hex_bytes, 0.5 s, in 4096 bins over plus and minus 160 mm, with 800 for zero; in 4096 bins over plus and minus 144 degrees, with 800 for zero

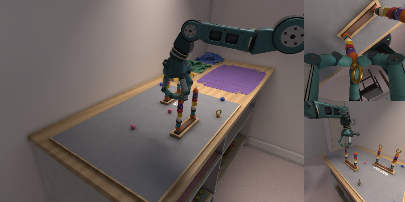R 115 342 712, 21 98 -6, 94 -22 -28, 11, tips 0 -14 136, 12 7 136, -12 7 136. Base. Camera 510, 1 44 90, 100 -2 0

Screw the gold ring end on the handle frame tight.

803800808800827750E9A8007A082888784384F77484B861800800800
